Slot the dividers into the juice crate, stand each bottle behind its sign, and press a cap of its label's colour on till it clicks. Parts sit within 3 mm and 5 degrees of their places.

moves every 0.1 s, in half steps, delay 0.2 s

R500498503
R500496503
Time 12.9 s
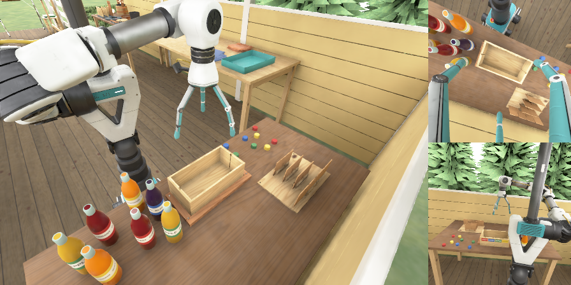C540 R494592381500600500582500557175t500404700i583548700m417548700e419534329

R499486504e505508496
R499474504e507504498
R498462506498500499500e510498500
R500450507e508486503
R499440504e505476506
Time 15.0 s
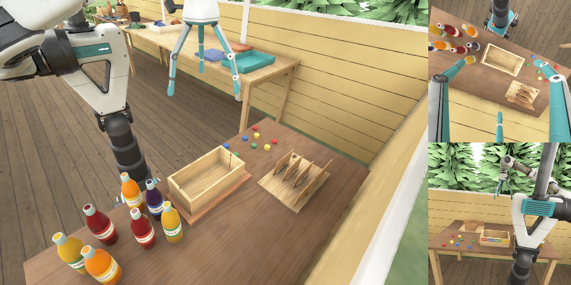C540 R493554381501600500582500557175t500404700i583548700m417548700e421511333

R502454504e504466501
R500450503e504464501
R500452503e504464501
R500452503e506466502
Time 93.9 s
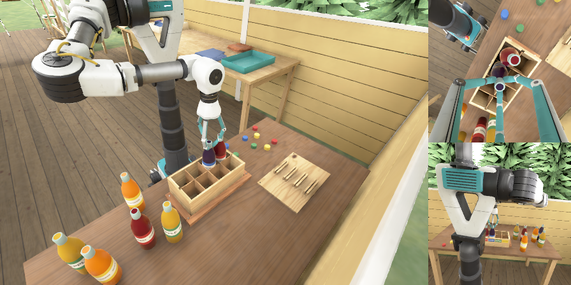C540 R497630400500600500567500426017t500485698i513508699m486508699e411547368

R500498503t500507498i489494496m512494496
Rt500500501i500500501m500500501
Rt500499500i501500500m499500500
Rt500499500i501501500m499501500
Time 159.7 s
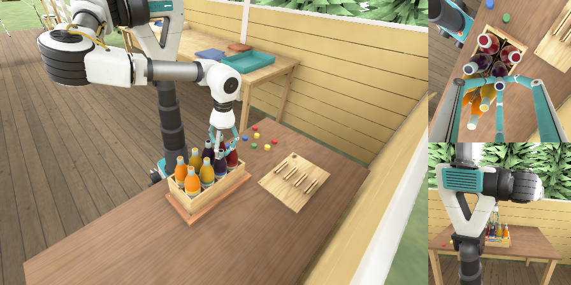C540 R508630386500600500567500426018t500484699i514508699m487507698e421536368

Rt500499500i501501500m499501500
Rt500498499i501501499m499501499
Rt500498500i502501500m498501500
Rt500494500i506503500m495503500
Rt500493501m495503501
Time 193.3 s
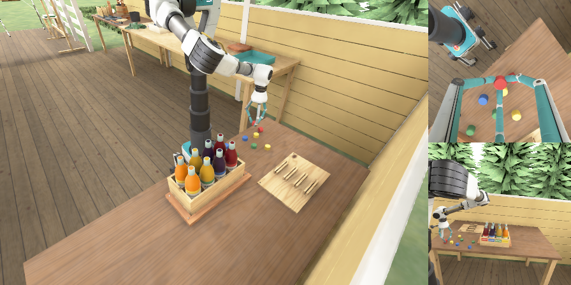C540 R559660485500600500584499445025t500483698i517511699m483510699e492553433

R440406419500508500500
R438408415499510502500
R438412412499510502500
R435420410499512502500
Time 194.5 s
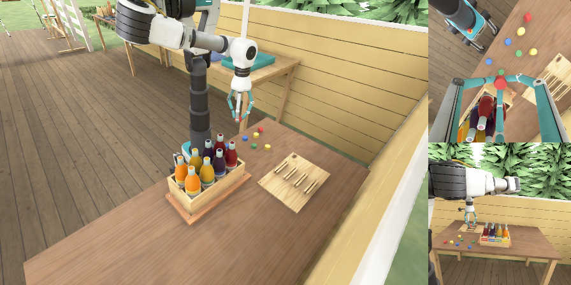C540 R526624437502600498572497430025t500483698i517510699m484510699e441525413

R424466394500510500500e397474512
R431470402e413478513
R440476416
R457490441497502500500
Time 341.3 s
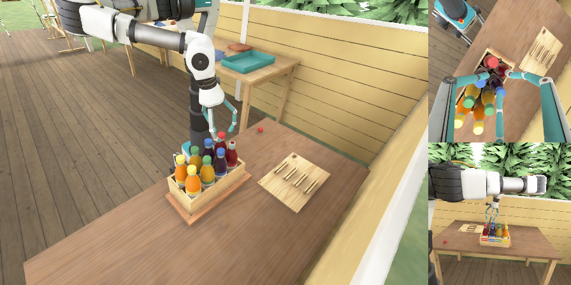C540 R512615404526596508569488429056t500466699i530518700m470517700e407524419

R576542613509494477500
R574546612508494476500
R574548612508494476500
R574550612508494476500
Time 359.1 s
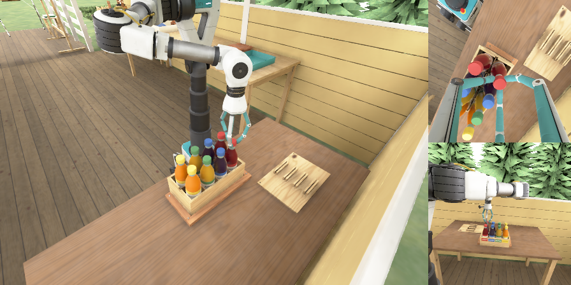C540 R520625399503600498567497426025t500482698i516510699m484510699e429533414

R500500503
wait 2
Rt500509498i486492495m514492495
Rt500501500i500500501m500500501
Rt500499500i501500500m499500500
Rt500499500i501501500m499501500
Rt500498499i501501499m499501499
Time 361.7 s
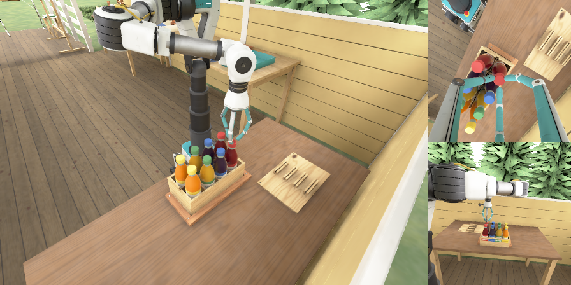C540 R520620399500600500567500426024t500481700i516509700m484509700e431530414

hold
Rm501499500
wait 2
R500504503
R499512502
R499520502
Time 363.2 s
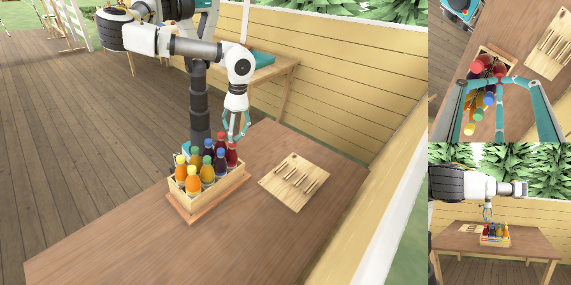C540 R520621399501600499567499426009t500489699i509505699m490505699e431532414

R499494504
R499492504
hold
hold
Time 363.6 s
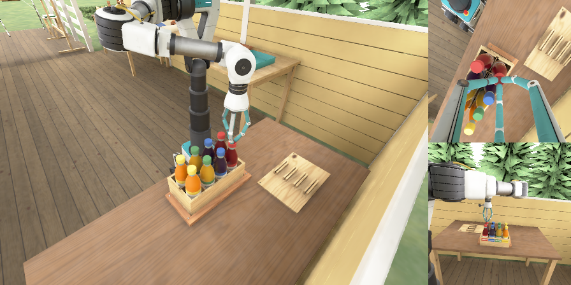C540 R520621399500600500567500426008t500490700i509506701m491506701e431531414

hold
hold
hold
Ri500497498m499500499
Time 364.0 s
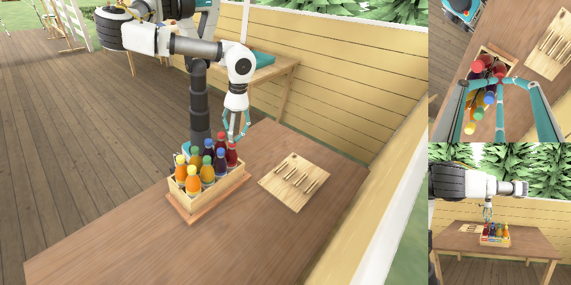C540 R520621399500600500567500426009t500490700i509508702m491506701e431530414

Rt500494500i505500498m495502499
Rt500488499i510503498m490505499
Rt500485500i514507500m487507500
Rt500490500i510505500
Ri505503500m495503500
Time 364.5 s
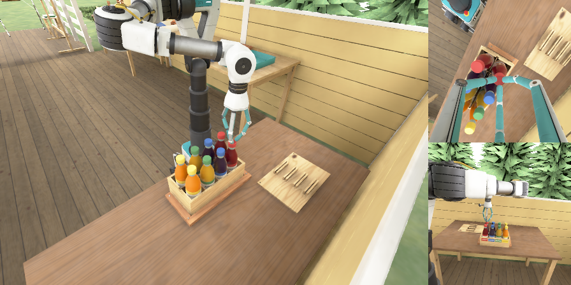C540 R520620399500600500567500426025t500480699i516509699m484509700e431530414

hold
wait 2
R500504503
R499512504
R499518504
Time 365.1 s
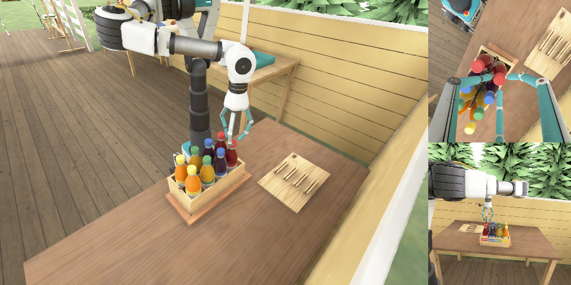C540 R520620399500600500567500426041t500473700i523513700m477513700e431530414

R499520504
R499518504
R499512504
hold
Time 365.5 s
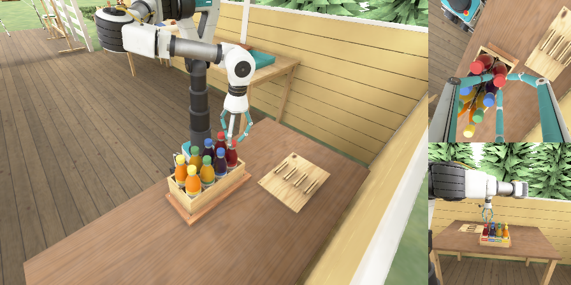C540 R520624399500600500567500426041t500473700i523513700m477513700e431532414

R500502503
hold
hold
hold
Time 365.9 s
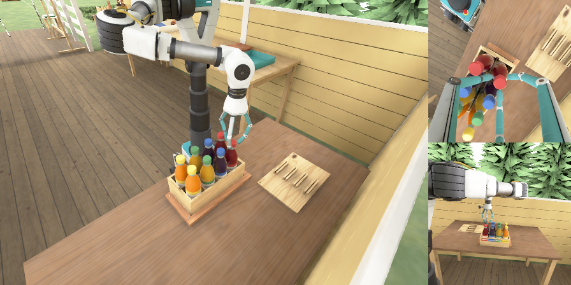C540 R520625399500600500567500426041t500473700i523513700m477513700e431533414

Rt500503500i497499500m503498500
Rt500506500i495497500m505497500
hold
Rt500506500i496497500m505497500
Rt500506500i496497500m505497500
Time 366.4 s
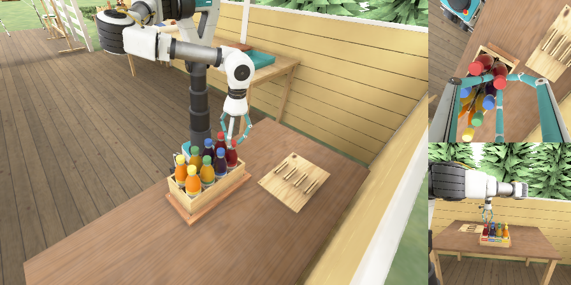C540 R520625399500600500567500426035t500476700i521512700m479512700e431533414

Rt500501500i499499500m501499500
Rt500509496i488493495m512493495
Rt500519493i476487490m524486490
R502496504t500525490i468482485m532482485
R502492504498500499500
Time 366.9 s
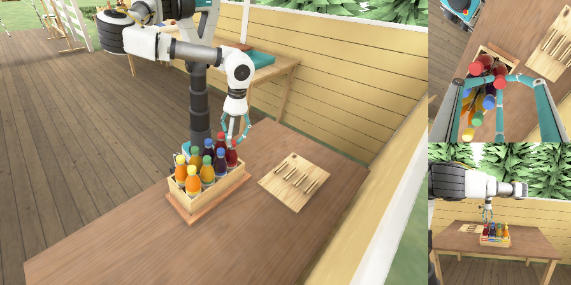C540 R520625399500600500567500426026t500481699i517510699m483510700e431533414

R503488502497500498500i470482486
R505486504
R505486504495500496500
hold
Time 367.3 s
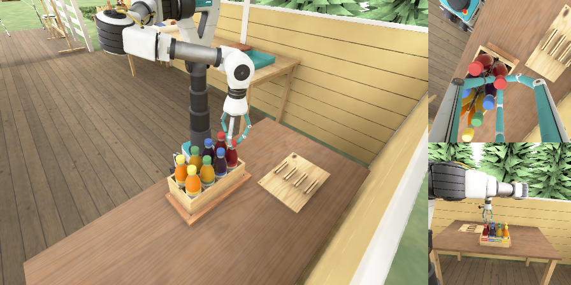C540 R520625399501600499567499426024t500483698i517510699m484510699e430533414

hold
hold
hold
hold
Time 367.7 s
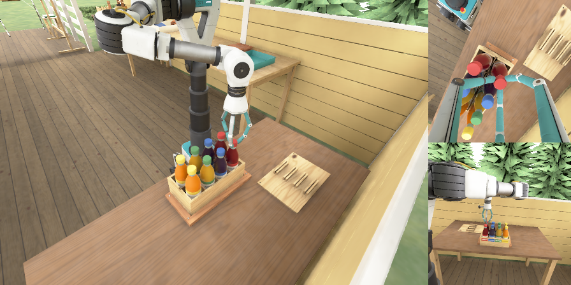C540 R521624399502600497567497426024t500483698i517510699m484510699e430533414

hold
hold
hold
hold
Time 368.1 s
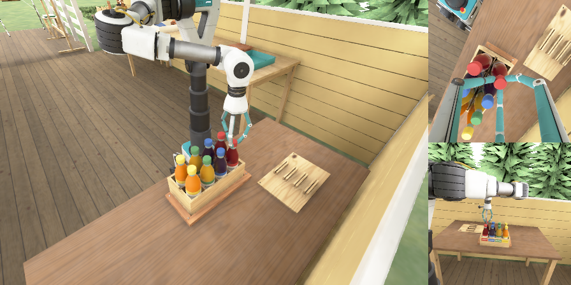C540 R521624399502600497567497426024t500483698i517510699m484510699e430533414

Rt500522492i469482485m531481485
hold
hold
R500494503
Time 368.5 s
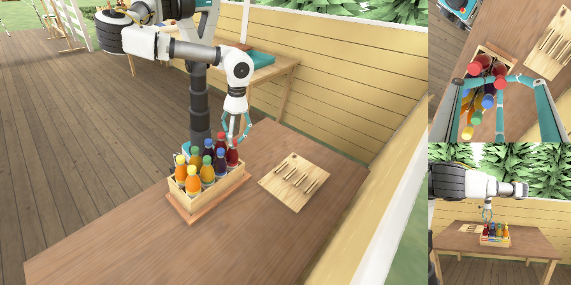C540 R521624399502600497567497426024t500483698i517510699m483510699e430533414

R500496503
R500502503
R500508503
hold
hold
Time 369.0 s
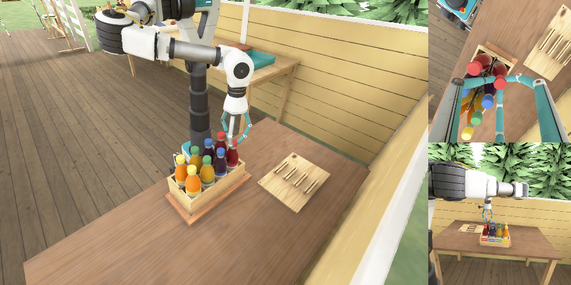C540 R521625399502600497567497426024t500483698i517510699m483510699e430533414

hold
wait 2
R498500503
hold
hold
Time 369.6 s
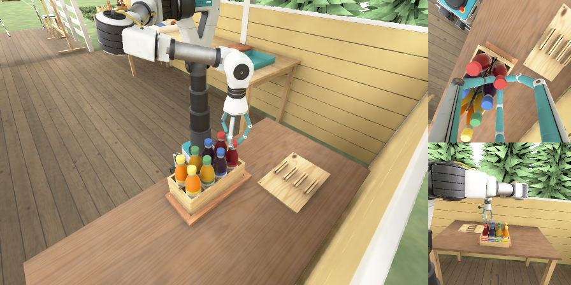C540 R520625399502600497567497426024t500483698i517510699m483510699e430533414

Rt500511497i484491494m517490494
Rt500499500i500500501m500500501
Ri501500500m499500500
Rt500498500i501500500m499500500
Rt500498500i501500499m499500499
R500500503t500497500i501501500m498501500
Rt500493501i506503500m493504500
Rt500493501i507503500m494503500
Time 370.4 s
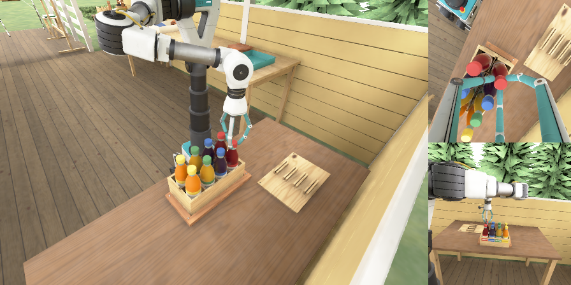C540 R520626399502600497567497426031t500480698i520512699m481511699e430533414

Ri504502500
Rt500498500
R500486503t500499500
R500466503t500499500
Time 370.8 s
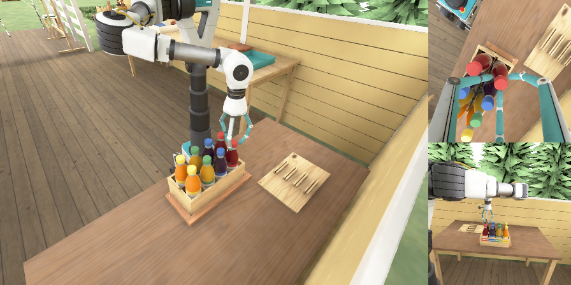C540 R520626399502600497567497426044t500472699i526515699m475515700e430534414

R496450499
R489440492e483470500
R469434478e472466502
R450428461502500501500e456464505
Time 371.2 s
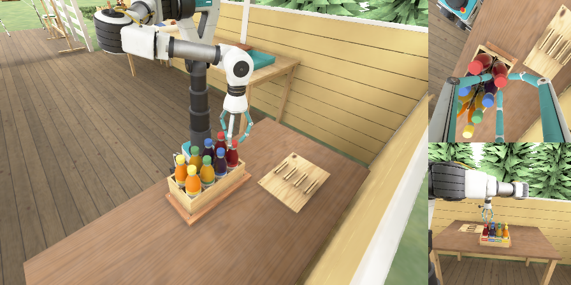C540 R520621398502600497567496426045t500471699i525515699m475515700e429531414

R433424443
R421424432502500501500
R413432426
R408436423503500502500
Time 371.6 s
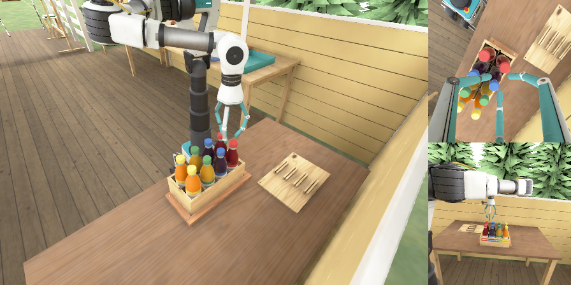C540 R512610391502600498567497426045t500471699i525515699m475515700e420525415

R405442420e449478515
R403448419502500504500
R410454424
R420462434
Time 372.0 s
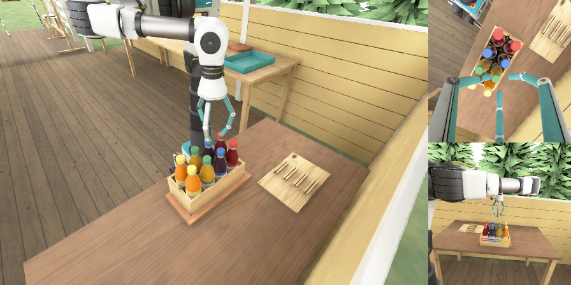C540 R496600378501600499567499426045t500471699i525515699m475515700e411522418

R439478451
R462500470
R482512487
hold
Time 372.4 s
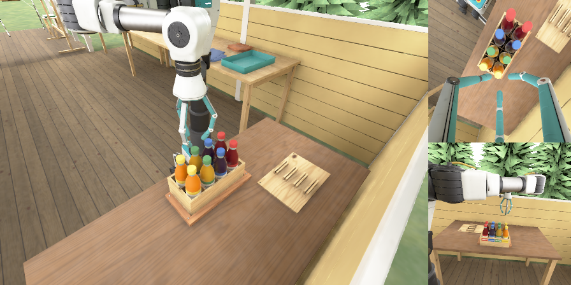C540 R484595367501600500567500426045t500471699i525515699m475515700e407521419

hold
hold
hold
hold
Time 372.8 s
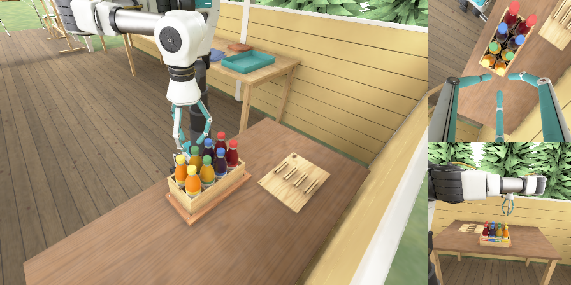C540 R482597365500600500567500426045t500471699i525515699m475515700e407522419

hold
R502496504
hold
hold
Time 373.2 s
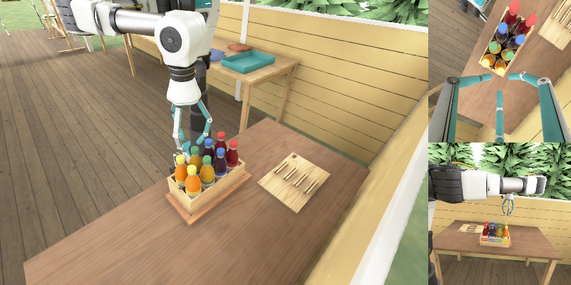C540 R482597365500600500567500426045t500471699i525515699m475515700e407522419

R502496504
hold
hold
hold
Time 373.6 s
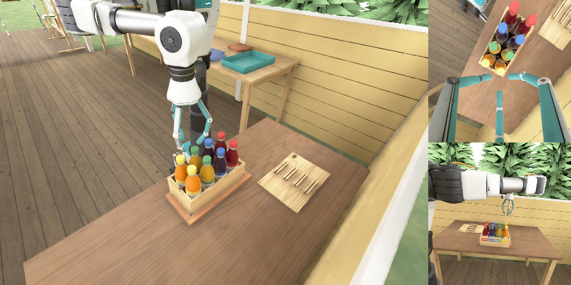C540 R482597365500600500567500426045t500471699i525515699m475515700e407522419

done
